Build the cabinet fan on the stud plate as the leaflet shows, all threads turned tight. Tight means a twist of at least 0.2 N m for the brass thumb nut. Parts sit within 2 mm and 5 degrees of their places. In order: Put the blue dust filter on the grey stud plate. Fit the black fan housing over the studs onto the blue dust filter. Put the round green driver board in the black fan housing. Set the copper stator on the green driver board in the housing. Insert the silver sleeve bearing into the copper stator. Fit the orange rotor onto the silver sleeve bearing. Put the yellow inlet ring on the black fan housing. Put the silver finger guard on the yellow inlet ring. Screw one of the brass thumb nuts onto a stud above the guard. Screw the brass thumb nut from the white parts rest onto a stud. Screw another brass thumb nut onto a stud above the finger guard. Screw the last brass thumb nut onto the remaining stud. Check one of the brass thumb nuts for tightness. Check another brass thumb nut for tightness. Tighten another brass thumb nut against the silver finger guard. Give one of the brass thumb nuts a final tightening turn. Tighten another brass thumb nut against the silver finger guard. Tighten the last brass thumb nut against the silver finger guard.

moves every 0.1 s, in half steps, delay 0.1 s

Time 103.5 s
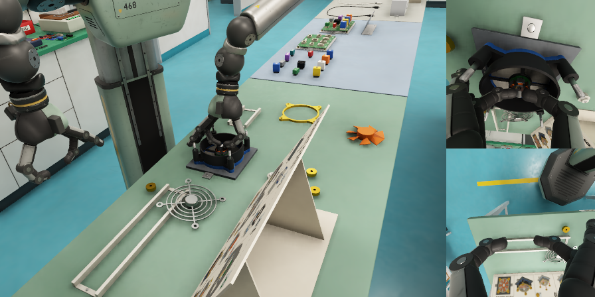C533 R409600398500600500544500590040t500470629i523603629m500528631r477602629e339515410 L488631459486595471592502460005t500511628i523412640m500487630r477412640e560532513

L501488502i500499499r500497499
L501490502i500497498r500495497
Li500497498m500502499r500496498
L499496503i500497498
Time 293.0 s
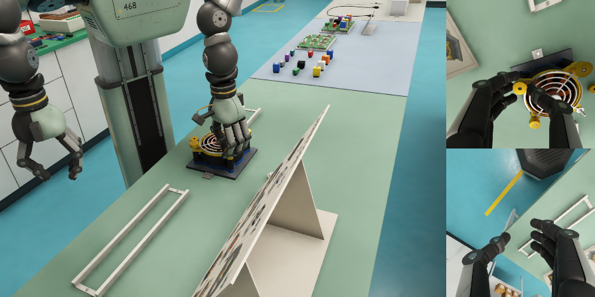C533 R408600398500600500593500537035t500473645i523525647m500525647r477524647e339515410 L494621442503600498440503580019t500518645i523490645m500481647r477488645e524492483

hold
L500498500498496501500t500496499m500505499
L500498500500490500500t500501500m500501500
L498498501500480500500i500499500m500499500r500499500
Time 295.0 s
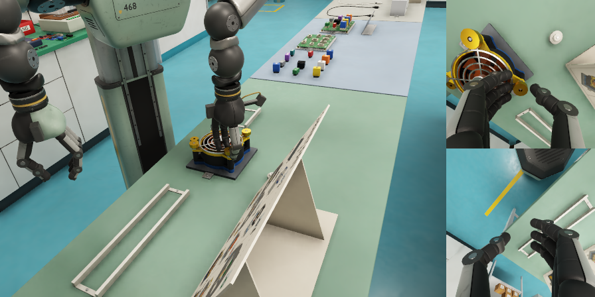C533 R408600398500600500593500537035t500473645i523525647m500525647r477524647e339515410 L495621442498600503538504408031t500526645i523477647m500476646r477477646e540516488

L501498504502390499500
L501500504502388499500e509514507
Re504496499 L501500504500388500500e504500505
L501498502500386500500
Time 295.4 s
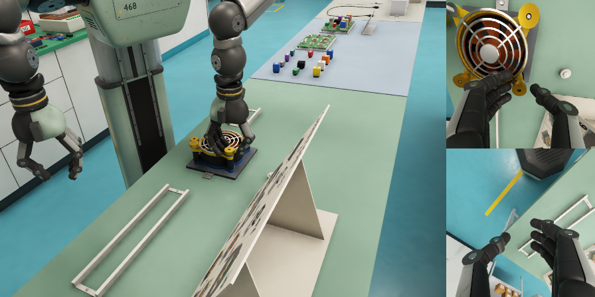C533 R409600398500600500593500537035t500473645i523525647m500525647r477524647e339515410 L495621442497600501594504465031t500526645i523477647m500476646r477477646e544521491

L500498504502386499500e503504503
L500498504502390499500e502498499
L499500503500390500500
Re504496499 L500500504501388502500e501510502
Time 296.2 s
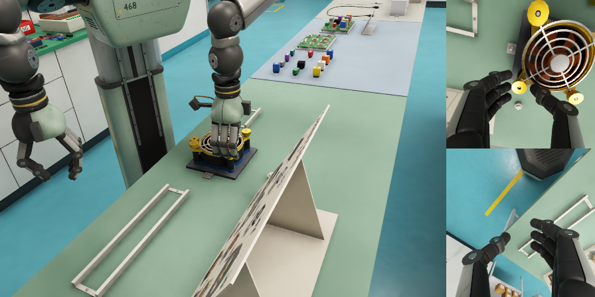C533 R408600398500600500593500537035t500473645i523525647m500525647r477524647e339514410 L494621442499600497524503597031t500526645i523477647m500476646r477477646e545523492

L499498503500398500500
L499498503500436500500
L501500504500476500500
hold
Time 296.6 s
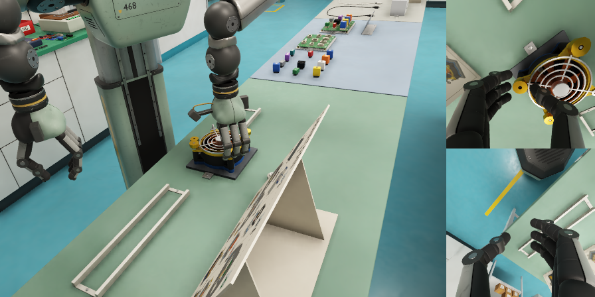C533 R408600398500600500593500537035t500473645i523525647m500525647r477524647e339514410 L494621442501600497465503594031t500526645i523477647m500476646r477477646e544525491

hold
Lt500499500i500502500m500502500r500501500
Lt500496500i500505500m500505500r500505500
hold
Lt500496500i500505500m500505500r500505500
Lt500496500i500504500m500505500r500505500
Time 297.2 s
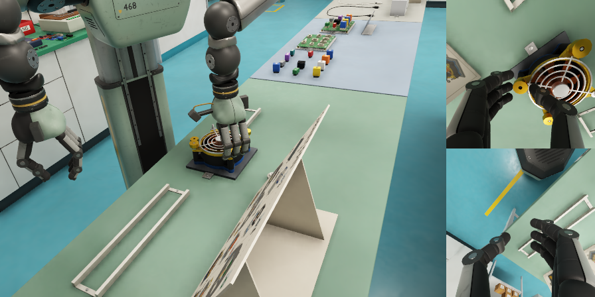C533 R408600398500600500593500537035t500473645i523525647m500525647r477524647e339514410 L494621442501600497465503593026t500523645i523481647m500480647r477480646e544525491

Lt500496500m500500499
L500498504t500501500i500501500m500501500r500499500
Lt500494498i500503499m500505499r500502499
Lt500486494i500507497m500510497r500506497
Lt500480491i500510496m500513495r500510496
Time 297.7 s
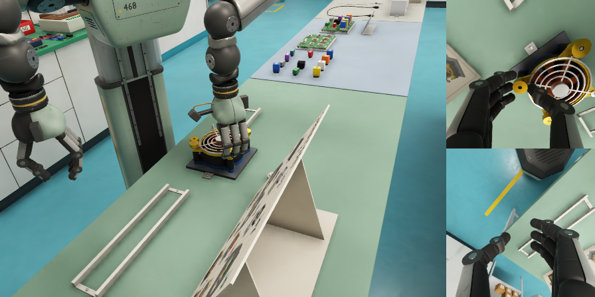C533 R408600398500600500593500537035t500473645i523525647m500525647r477524647e339514410 L494621442501600497465503594021t500520644i523485646m500481647r477485646e544525492

L501498502500504500500t500482492
L500498500500520500500i500505498m500514495
L500496500498540501500t500485494m500515495e499486498
Re501508497 L500496500498572501500i500502500m500516495r500501500
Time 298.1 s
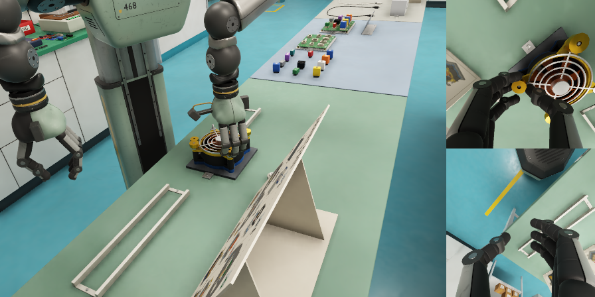C533 R408600398500600500593500537035t500473645i523525647m500525647r477524647e339514410 L494621442501600497474503597018t500516643i523493643m500480647r477493643e544525491

L499498498498598501500t500487495
L497496499498608501500i500501500r500500501e497474497
L498496501498612501500t500489496m500516495
L496496501498614501500t500490496i500500501m500515495r500499501
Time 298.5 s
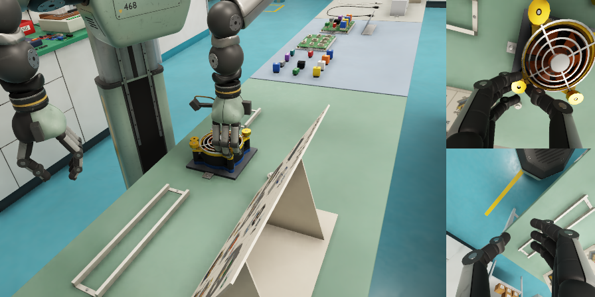C533 R409600398500600500593500538035t500473645i523525647m500525647r477524647e339516410 L495621442499600497543503590018t500515643i523493643m500480647r477494643e544520492

L496496501498610501500t500492497m500513496r500498501e488470492
L495498504498612501500t500493497i500499500m500512497
L495496504498612501500t500494498m500511497r500498501
L496496506500612500500t500495499i500498501r500498501e482470488
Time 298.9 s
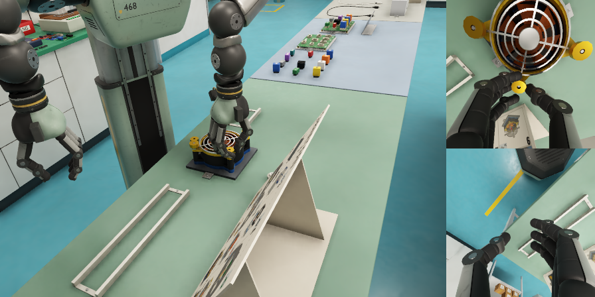C533 R408600398500600500593500537035t500473645i523525647m500525647r477524647e338516410 L495621441497600498595503530019t500516644i523493644m500479647r477492644e543514491

L496498506500612500500i500498501m500512496
L497498508500612500500m500512496
L499498507498614501500m500510497e472466485
L501498508498614501500t500494498
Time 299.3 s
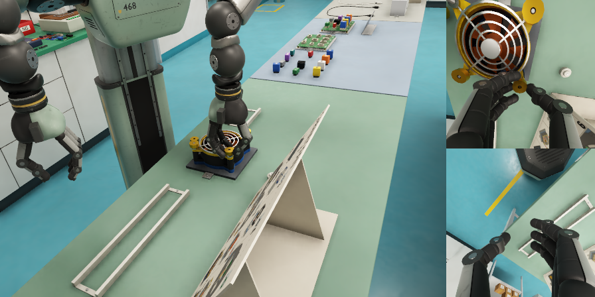C533 R408600398500600500593500537035t500473645i523525647m500525647r477524647e338516410 L494621441497600501586503450019t500518645i523491645m500481647r477491645e538508488

L501498508499612498500t500495499m500509498r500499501
L500498506499612498500t500496499i500499501
L503498507499612498500m500508498r500499501
L504498505498612501500t500496499i500498501e481486490
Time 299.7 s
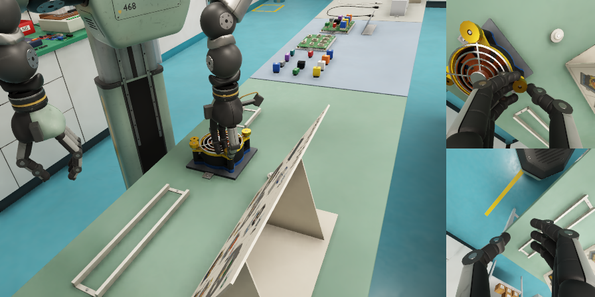C533 R408600398500600500593500537035t500473645i523525647m500525647r477524647e339516410 L494621441499600503521503402020t500518645i523490645m500481648r477490646e532501485

L504498505498610501500t500497499r500498500e493502494
L506498504497612499500t500498499i500498500m500507498
L505498502497612499500t500499499m500506498e491498495
L504498500497612499500e494500496
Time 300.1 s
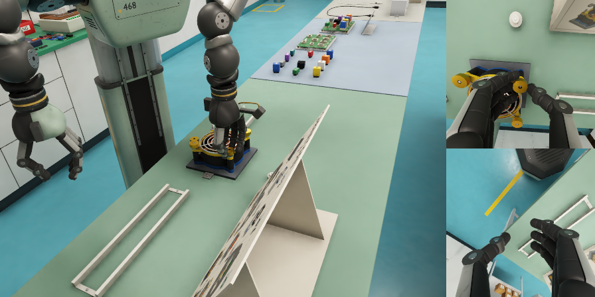C533 R409600398500600500593500538035t500473645i523525647m500525647r477524647e339515410 L494621442501600503443503418020t500519645i523489646m500481648r477488646e529498484

L504500500497610499500t500496499m500507498e497502497
L502498499497612499500t500493498i500502500m500509497r500501500e500502500
L501498502497612499500t500491497i500503499m500509497r500503499e500500500
L499498503497612499500
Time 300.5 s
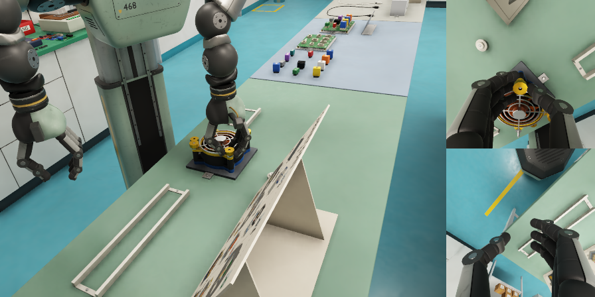C533 R409600398500600500593500537035t500473645i523525647m500525647r477524647e339515410 L494621442503600501401503486020t500519645i523489646m500481648r477488646e529498484

L499498503497610499500
L499498503498612501500t500493498i500500501r500500501
L501498502498604501500t500495498i500499500m500508497r500499500
L501498502498564501500
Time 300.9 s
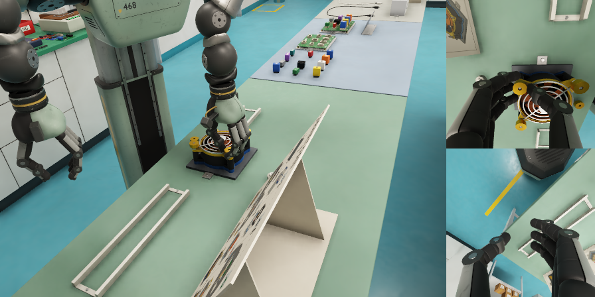C533 R408600398500600500593500537035t500473645i523525647m500525647r477524647e339515410 L494621442503600498422503563019t500518645i523490645m500481648r477490646e525494483

Lt500495499i500499500r500499500
L501498502500504500500t500497499i500498501m500507498r500498501
Lm500506498
Lt500498499m500505498
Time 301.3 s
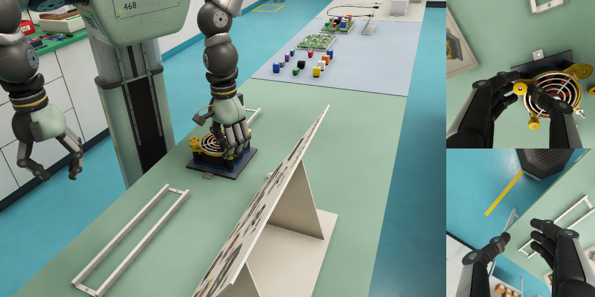C533 R409600398500600500593500537035t500473645i523525647m500525647r477524647e339515410 L494621442503600498436503577020t500519645i523489646m500481647r477488646e524492483

L499498503500496500500t500499500i500501500m500502500r500501500
L499498503500490500500t500499500i500501499m500499500r500501499
L499498503500480500500t500501500i500500499r500500499
L501498502500466500500i500499500m500499500
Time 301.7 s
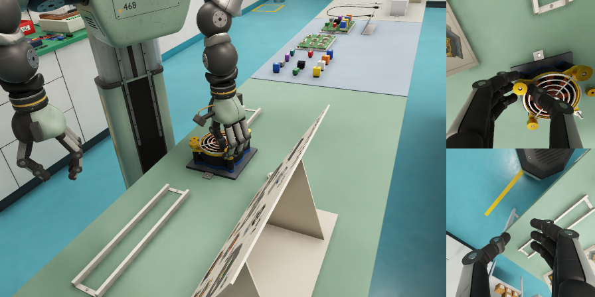C533 R408600398500600500593500537035t500473645i523525647m500525647r477524647e339515410 L494621442503600498432503573022t500520645i523489646m500480648r477489646e524492483

L501500502500436500500t500501500i500498500m500499500r500498500
L501500504500406500500t500503499i500496500m500497499r500496500
L501500504503394501500t500506500i500491501m500495500r500491501e518528501
L501500502503390501500t500505500i500490501m500496499r500491501
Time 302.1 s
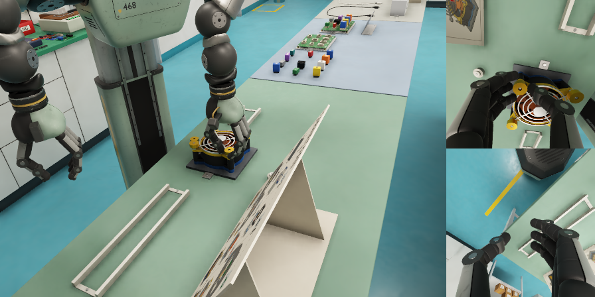C533 R408600398500600500593500537035t500473645i523525647m500525647r477524647e339515410 L494621442503600499404504527026t500522645i523487645m500478647r477486645e527496483

L501498502502390499500t500503500i500492501m500499500r500492501
L501498504502388499500
L501500502502390499500m500501500
L501500502502390499500i500498500
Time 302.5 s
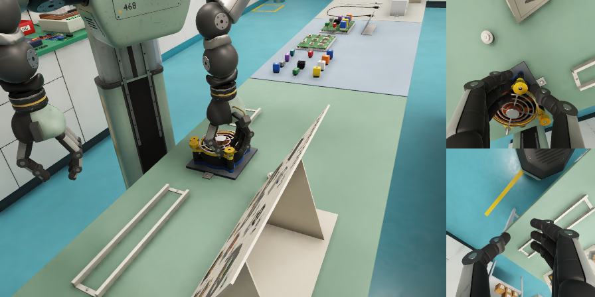C533 R408600398500600500593500537035t500473645i523525647m500525647r477524647e339516410 L494621442503600502415504448032t500526645i523478646m500476647r477478646e532502484

L503498503500390500500t500499500i500499500e521530509
L503498503500390500500
L501500504502390499500
L501500504502388499500
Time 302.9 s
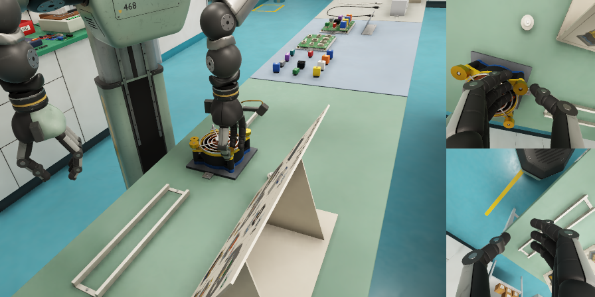C533 R408600398500600500593500537035t500473645i523525647m500525647r477524647e339516410 L494621441500600503480503402031t500525645i523477646m500476647r477477646e537509486

L501500504502388499500e520530511
L501498504503390501500
L501498504502390499500
L501500504502390499500
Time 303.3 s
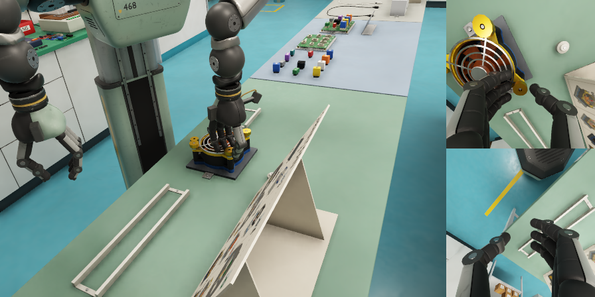C533 R408600398500600500593500537035t500473645i523525647m500525647r477524647e339515410 L494621441497600503559504419031t500525645i523477646m500476647r477477646e541516489

L501500504502390499500e513528510
L501500504500390500500e507504508
Re504496499 L501498504500390500500e504500505
L500498504502388499500
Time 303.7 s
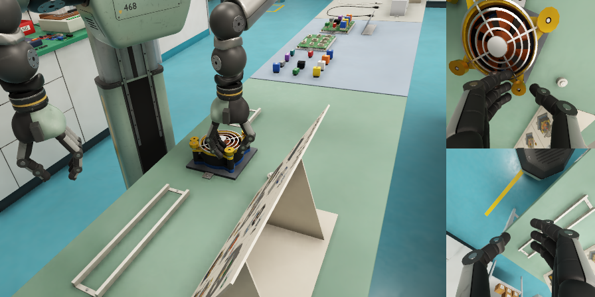C533 R408600398500600500593500537035t500473645i523525647m500525647r477524647e339516410 L495621442497600500599503488031t500525645i523477646m500476647r477477646e544521491

L500498504502388499500e504518505
L500498504500388500500e503502501
L501498502500392500500e500500500
L499500503503392501500e496496495
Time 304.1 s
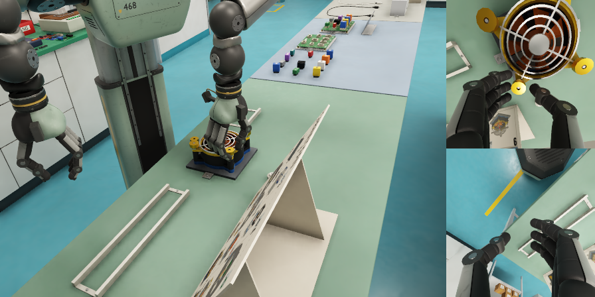C533 R409600398500600500593500537035t500473645i523525647m500525647r477524647e339515410 L495621442498600497575503566031t500525645i523477646m500476647r477477646e545523492

L498500505503390501500e496500495
Re504502499 L499496503502390499500e496504495
L499498503500390500500e495498493
L499500503500398500500
